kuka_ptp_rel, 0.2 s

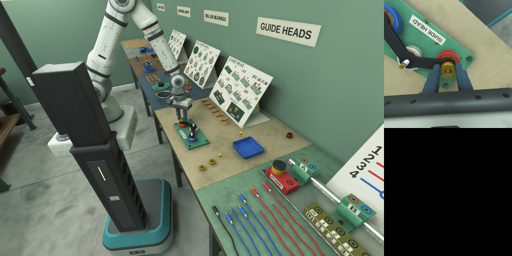R joints 90 28 132 0 20 122, 62 -383 68, 0 0 -100, 51 86 0, 27. Torso joints 568. Base. Camera -805 -400 637, 80 -3 -59, -8 -99 -6

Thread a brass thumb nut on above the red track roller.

PTP_REL {A1 -0.12, A2 -0.06, A3 0.17, A4 -0.53, A5 -0.32, A6 23.10}
GRIP(16.7)
